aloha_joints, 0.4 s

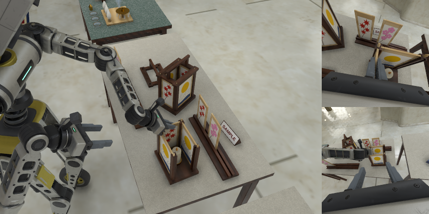R joints 34 51 1 131 -102 86 8, 431 -211 1170, 63 53 -57, 64 -77 0, 59. L joints 76 -1 -98 57 -146 80 99, 630 41 930, 65 36 -67, 48 -88 0, 5. Torso joints 460. Base. Camera 656 -703 1860, -6 67 -74, 100 10 0
[1.333, -0.014, -1.705, 0.999, -2.551, 1.397, 1.732, 0.05, 0.592, 0.893, 0.009, 2.287, -1.781, 1.498, 0.139, 0.54, 0.460, 0.000, 0.000, 0.000]

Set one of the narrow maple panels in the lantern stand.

[1.333, -0.014, -1.702, 0.994, -2.544, 1.395, 1.724, 0.22, 0.592, 0.893, 0.010, 2.287, -1.781, 1.498, 0.139, 0.54, 0.460, 0.000, 0.000, 0.000]
